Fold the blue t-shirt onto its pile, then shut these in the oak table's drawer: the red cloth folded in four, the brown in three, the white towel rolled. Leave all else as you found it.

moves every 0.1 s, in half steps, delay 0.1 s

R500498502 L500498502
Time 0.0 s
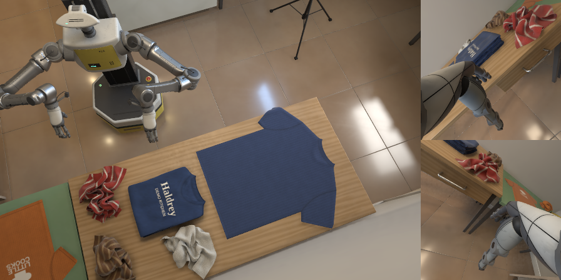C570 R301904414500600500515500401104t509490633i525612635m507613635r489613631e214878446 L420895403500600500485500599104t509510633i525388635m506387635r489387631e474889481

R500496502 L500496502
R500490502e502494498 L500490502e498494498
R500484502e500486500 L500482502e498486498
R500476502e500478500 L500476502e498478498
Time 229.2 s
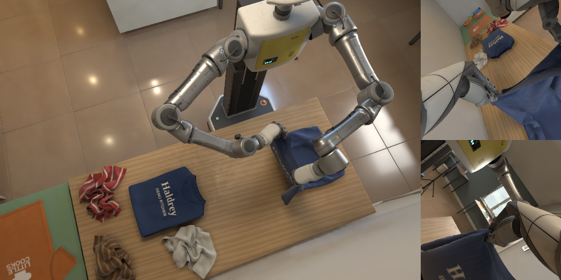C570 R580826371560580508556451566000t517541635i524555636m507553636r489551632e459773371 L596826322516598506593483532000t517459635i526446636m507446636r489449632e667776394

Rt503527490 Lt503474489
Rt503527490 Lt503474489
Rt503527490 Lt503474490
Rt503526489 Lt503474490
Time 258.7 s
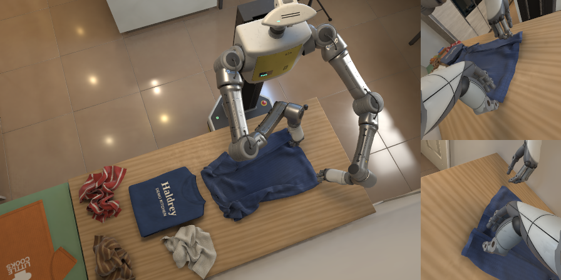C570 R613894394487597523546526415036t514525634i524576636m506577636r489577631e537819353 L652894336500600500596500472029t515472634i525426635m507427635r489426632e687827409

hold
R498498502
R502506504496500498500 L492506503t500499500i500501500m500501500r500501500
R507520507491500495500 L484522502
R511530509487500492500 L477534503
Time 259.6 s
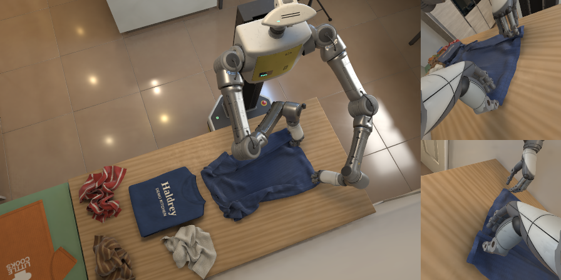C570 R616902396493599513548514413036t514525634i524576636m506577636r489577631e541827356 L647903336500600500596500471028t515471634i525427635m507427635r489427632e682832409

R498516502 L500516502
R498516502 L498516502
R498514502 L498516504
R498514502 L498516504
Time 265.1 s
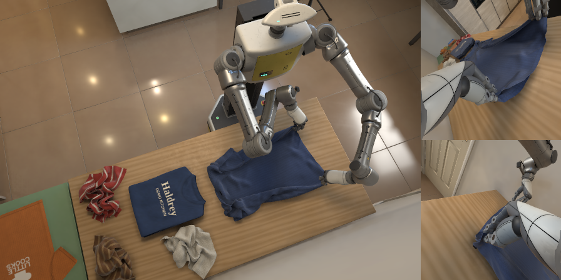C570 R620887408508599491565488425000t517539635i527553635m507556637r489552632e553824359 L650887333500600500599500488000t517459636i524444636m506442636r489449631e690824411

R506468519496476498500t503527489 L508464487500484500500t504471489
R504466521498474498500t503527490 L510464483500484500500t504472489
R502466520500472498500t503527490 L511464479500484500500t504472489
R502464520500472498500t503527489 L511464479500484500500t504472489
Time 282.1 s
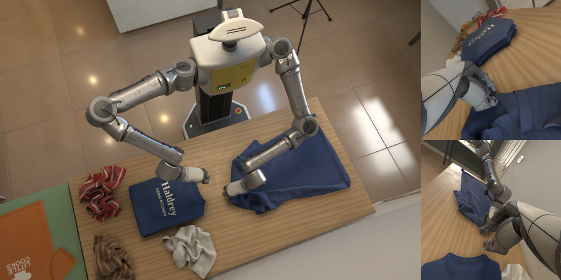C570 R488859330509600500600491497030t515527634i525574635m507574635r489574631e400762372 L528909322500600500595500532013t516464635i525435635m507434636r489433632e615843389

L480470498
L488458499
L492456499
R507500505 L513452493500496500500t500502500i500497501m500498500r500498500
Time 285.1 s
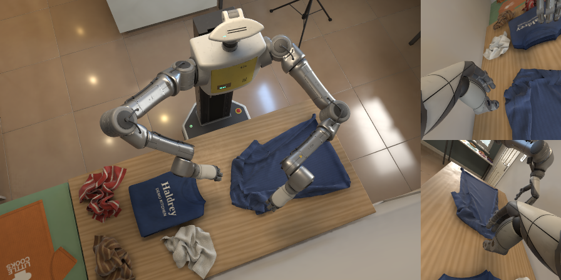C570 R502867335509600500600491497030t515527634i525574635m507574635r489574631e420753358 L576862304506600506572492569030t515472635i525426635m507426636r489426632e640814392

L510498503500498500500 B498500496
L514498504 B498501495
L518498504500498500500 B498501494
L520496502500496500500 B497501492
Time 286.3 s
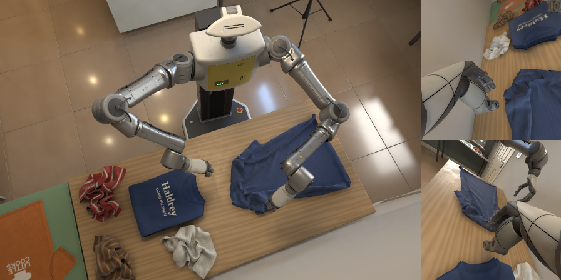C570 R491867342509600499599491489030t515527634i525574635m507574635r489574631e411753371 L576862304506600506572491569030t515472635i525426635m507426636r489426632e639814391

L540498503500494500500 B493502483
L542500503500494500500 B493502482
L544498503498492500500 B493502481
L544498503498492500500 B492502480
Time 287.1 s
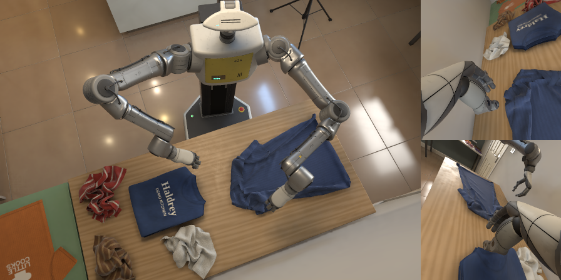C570 R476867353509600498597491477030t515527634i525574635m507574635r489574631e401753390 L575862304506600506572492569030t515472635i525426635m507426636r489426632e639813391

L554498502500492500500 B491502477
L554498504500490500500 B491503477
L554498502500490500500 B491503477
L556498503500492500500 B491503476
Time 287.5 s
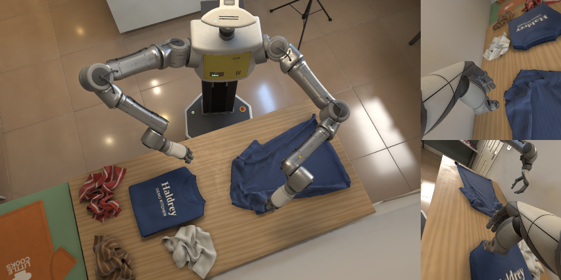C570 R467867361509600497595491470030t515527634i525574635m507574635r489574631e394753406 L575862304506600506572492569030t515472635i525426635m507426636r489426632e639812391

L558498501500490498500 B490503476
L556498503500490498500 B490502476
L556498503500490500500 B490502476
L554498502500490500500 B490503475
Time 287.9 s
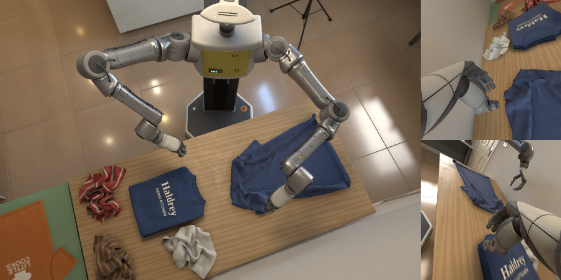C570 R460867368508600497593491464030t515527634i525574635m507574635r489574631e391753416 L575862304506600506572491568030t515472635i525426635m507426636r489426632e639811391

L556498503500492500500 B491503475
L558498503500492500500 B491503475
L558500501500490500500e522490517 B490502476
L558500501500490500500 B490502476
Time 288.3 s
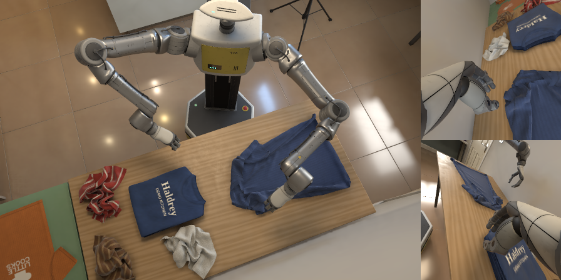C570 R452867377508600496590491457030t515527634i525574635m507574635r489574631e387753431 L574862304506600506573492568030t515472635i525426635m507426636r489426632e638811391

L554496502500490500500 B491503476
L554496502500490500500 B491503476
L556498501500490500500 B490502476
L554500502500492500500 B490502476
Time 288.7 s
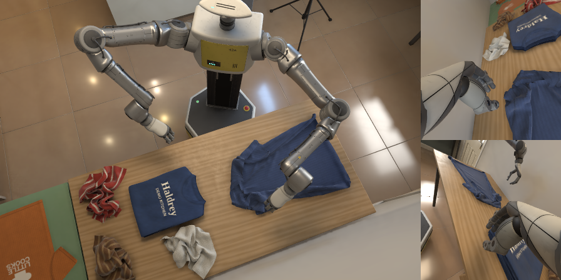C570 R445867387508600496586491450030t515527634i525574635m507574635r489574631e384753445 L574862304506600506573492568030t515472635i525426635m507426636r489426632e638809391

L552498504500492498500 B491503477
L552496502498492498500 B491503477
L552498500500490500500 B491502478
L548500502500490500500 B492502479
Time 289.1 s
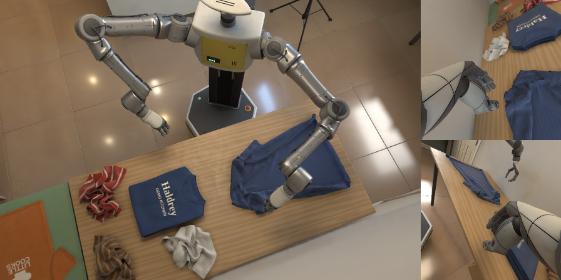C570 R440867397507600495582491444030t515527634i525574635m507574635r489574631e383753459 L574862304506600506573491568030t515472635i525426635m507426636r489426632e638808391

L546498501500492500500 B492502479
L546498501500494500500 B492502480
L546498501500492500500 B492502481
L542496503500492500500 B493502481
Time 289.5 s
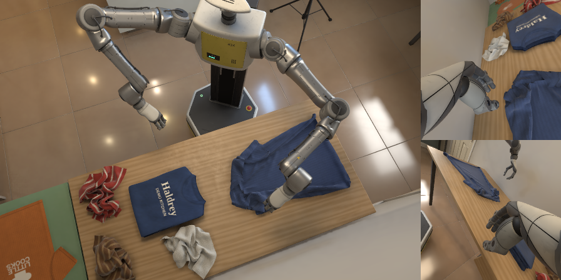C570 R435867406507600495579491439030t515527634i525574635m507574635r489574631e382753472 L574862304506600506573492568030t515472635i525426635m507426636r489426632e637806391

L540498503500494500500 B493502482
L538500501500494500500e513490512 B493502483
L538498501500494500500 B494502484
L534496502500494500500 B494502485
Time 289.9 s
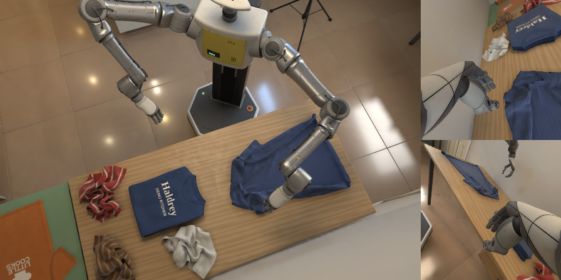C570 R432866413507600494575491435030t515527634i525574635m507574635r489574631e382752482 L573862303506600506573492568030t515472635i525426635m507426636r489426632e637805391

L532500502500494498500 B494502486
L530498502500494498500 B495501486
L528496503500496500500 B496501488
L522498503498496500500 B496501489
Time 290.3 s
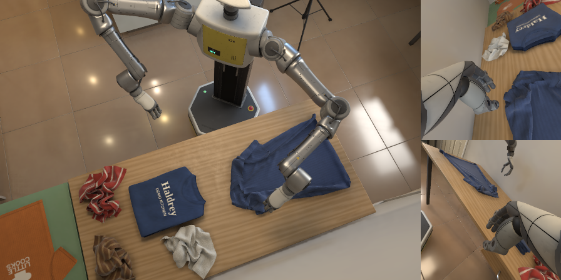C570 R429866420506600494572491432030t515527634i525574635m507574635r489574631e383752490 L573862303506600506573491567030t515472635i525426635m507426636r489426632e636803390

L522498501498496500500 B496501490
L520498502500496500500 B496501491
L518496502 B497501492
L516496502500498500500 B497501493
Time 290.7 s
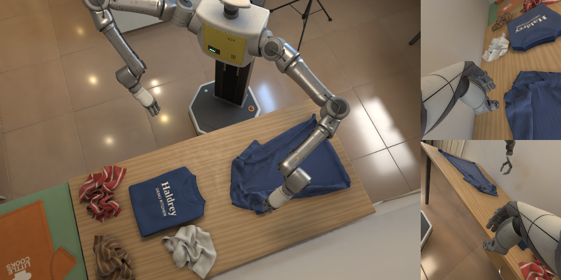C570 R428866425506600494570491429030t515527634i525574635m507574635r489574631e384752497 L572862303506600506574491567030t515472635i525426635m507426636r489426632e636802390

R502500502 L512498501500498500500 B498501495
L508498503500498500500 B498500496
L506498501 B499500497
L504498502
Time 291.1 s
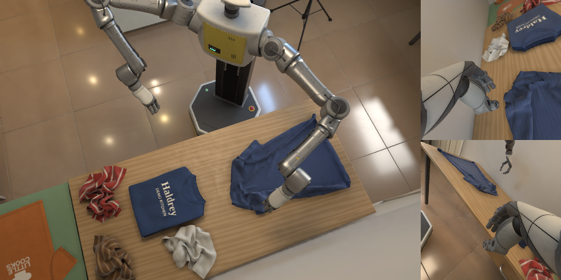C570 R427867426506600494569491428030t515527634i525574635m507574635r489574631e384752499 L572862303506600506574491567030t515472635i525426635m507426636r489426632e636802390

hold
hold
hold
hold
hold
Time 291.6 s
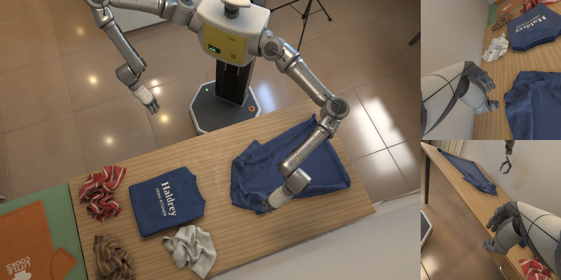C570 R427867426506600494569491428030t515527634i525574635m507574635r489574631e384752499 L573862303506600506574491567030t515472635i525426635m507426636r489426632e636802390

R504500500502498500500
R511504493504494502500
R522508484507490505500
R535510474511486509500e514504435
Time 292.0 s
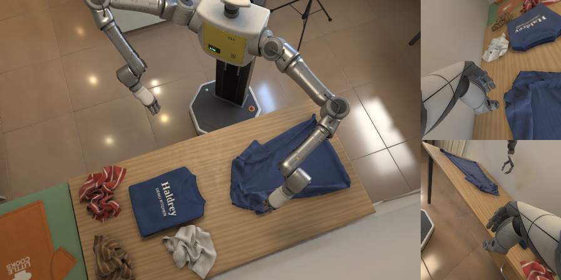C570 R429867425505600496572494430030t515527634i525574635m507574635r489574631e384753498 L573862303506600506574491567030t515472635i525426635m507426636r489426632e636802390

R546514465515482512500e517514422
R561518459516478514500e523522406
R578522453516476516500e531532393
R595526447514476516500e538542386
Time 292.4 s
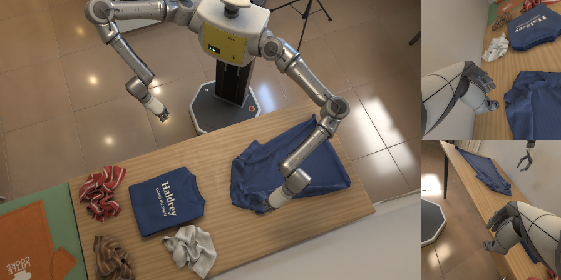C570 R442872415493599510582512444030t515527634i525574635m507574635r489574631e391756475 L573862303506600506574491567030t515472635i525426635m507426636r489426632e636802390

R614526443510478517500e548554383
R632524441506480517500e558566382
R652520444502484514500e568578385
R667514447497490510500e577586394
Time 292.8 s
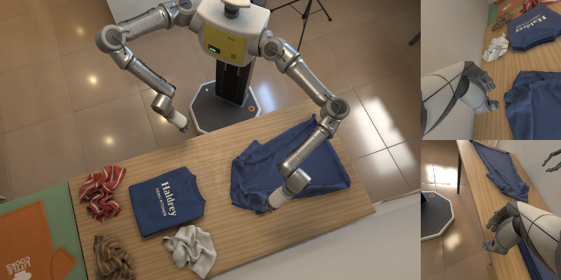C570 R466877404480597515587525457030t515527634i525574635m507574635r489574631e400765455 L573862303506600506574491567030t515472635i525426635m507426636r489426632e636802390

R679506455491494505500e582592407
R683494465488500501500e586596420
R680482475487504494500e588598434
R673472482487510490500
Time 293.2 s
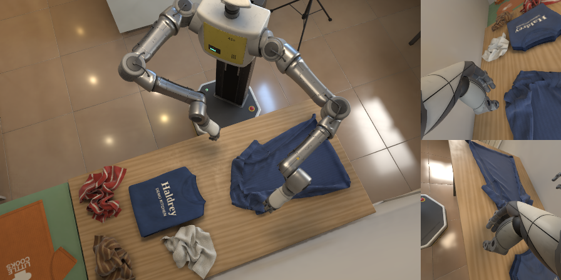C570 R505877394475596510587527458030t515527634i525574635m507574635r489574631e418784434 L573862303506600506574491567030t515472635i525426635m507426636r489426632e636801390

R658462491488514486500e585584460
R639458496490514485500e572590474
R613460501494516485500e569576482
R588464502496514485500e556554489
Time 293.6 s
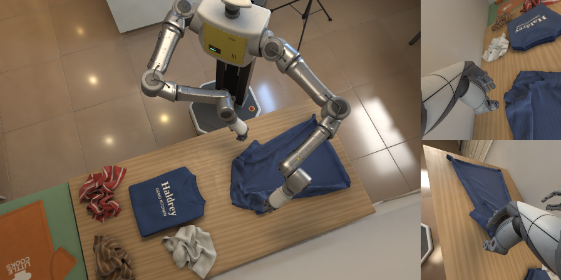C570 R539870391485599506584516448030t515527634i525574635m507574635r489574631e438801424 L573862303506600506574491567030t515472635i525426635m507426636r489426632e636801390

R564470504495512487500e543538493
R540480505497508492500e527524497
R518490504e512514499
hold
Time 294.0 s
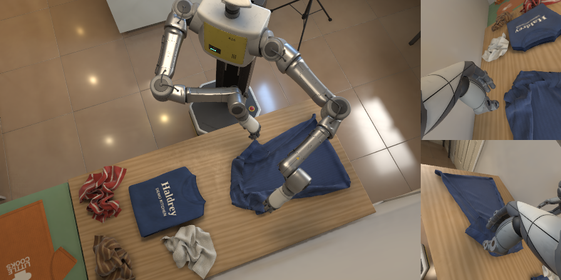C570 R552864391493600506581509441030t515527634i525574635m507574635r489574631e447810423 L573862303506600506574491567030t515472635i525426635m507426636r489426632e636801390

hold
hold
hold
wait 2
R496498503
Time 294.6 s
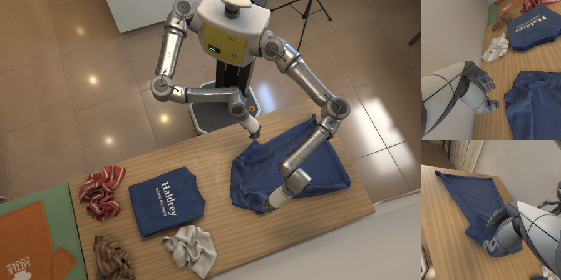C570 R552864391493600505581509442030t515527634i525574635m507574635r489574631e447811423 L573862303506600506574491567030t515472635i525426635m507426636r489426632e636802390

R493498505
hold
hold
R502500502 L498500502500498500500t500499500i500501500m500501500
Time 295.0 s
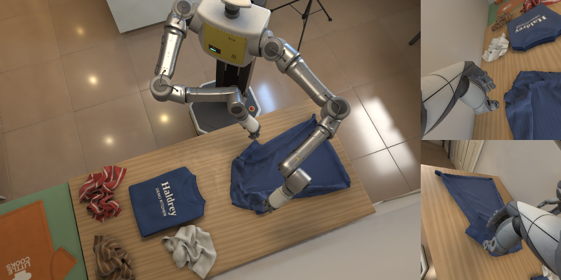C570 R551864392493600505581509442030t515527634i525574635m507574635r489574631e447811423 L573862303506600506574491567030t515472635i525426635m507426636r489426632e636802390

R508518501498504498500t500499500i500501500m500501500r500501500 L497518494498488502500t500501500i500499500m500499500r500499500
R514538500496506498500 L494536485496478502500
R518548500496506498500 L492546481496472502500
R520548500497506496500 L492548481496470502500
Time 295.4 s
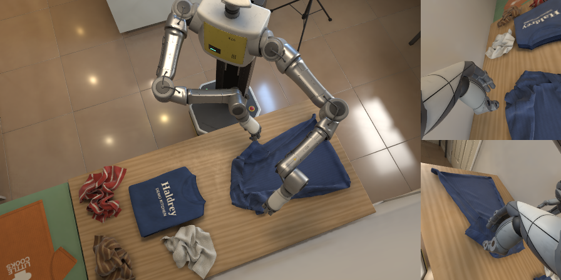C570 R553870391494600504579507439032t515527634i525575635m507575635r489575631e448814423 L572868300505600505565493575031t515473635i525426635m507426636r489425632e635804390

R518548500497506496500 L494548483494472501500
R518548500497506496500 L492546483494472503500
R518548500495506495500 L492546483494470503500
R520548500495506495500 L492548481494470501500
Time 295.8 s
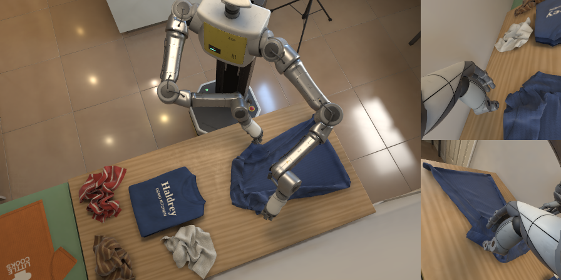C570 R558881390497600503576504435032t515527634i525575635m507575635r489575631e452824425 L570878295502600503547496588031t515473635i525425635m507425636r489425632e632812389

R518548500497508496500 L492550481494472501500
R516544500496506498500 L492544483496474502500
R510526501 L495526491496484502500
L498508500496494500500
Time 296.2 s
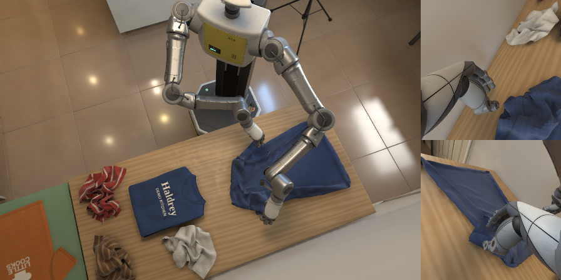C570 R562891390499600500573501432032t515527634i525575635m507575635r489575631e457834428 L569889291500600501529499596031t515473635i525425635m507425636r489425632e627821388

hold
hold
L500496504500500500500
hold
hold
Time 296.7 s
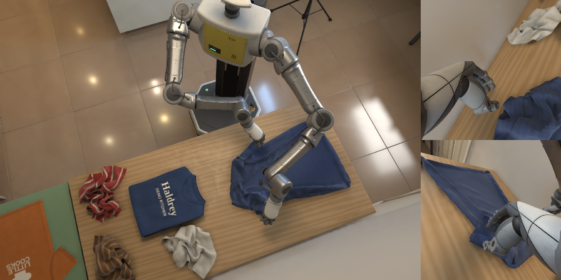C570 R562892390500600500573500432032t515527634i525575635m507575635r489575631e457835428 L569889291500600500528500596031t515473635i525425635m507425636r489425632e626823388

hold
R498498502
hold
R500498502
hold
R502510502 L489510511t501496500i500503500m500504500r500504500
R504530498e510504501 L472534529500502500500t501495499i500502500m500501500
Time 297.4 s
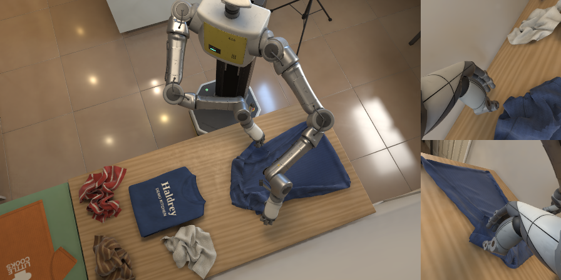C570 R562892389500600500573500432032t515527634i525575635m507575635r489575631e457835428 L569889291500600500528500596031t515473635i525425635m507425636r489425632e627823388

R506544497e515496496 L461550542t501488497i499505499m500503499
R507548495e518500498 L457554543500502500500t500499500i500502500m500502500
R506546497e515514506 L465550536t500497499i500502499m500502499
R502540500e511522509 L483540520t499505501i501499500m500501500
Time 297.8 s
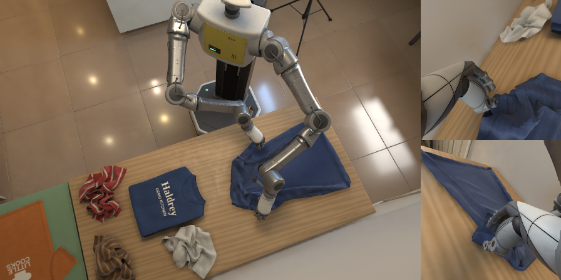C570 R564900388499600500573501432032t515527634i525575635m507575635r489575631e460836428 L561899298500600500529500596019t516465633i524430635m507428635r489429632e625830389

R498536504e507524511 L497534510i500500501
R500534504e507522511 L497532506
R500526504e507516509 L497524506
Re503508504 L502510504
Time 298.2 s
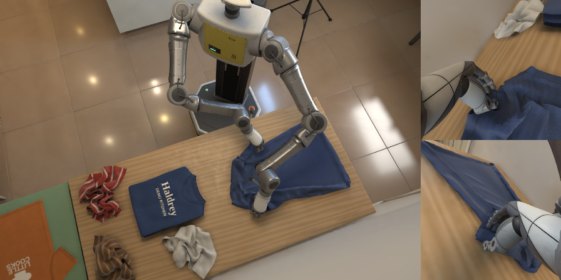C570 R564909388499600500573500432032t515527634i525575635m507575635r489575631e462840430 L559908301500600500529500596024t515469634i525429636m507429635r489429632e623835391

L500500504
hold
R498504502
hold
hold
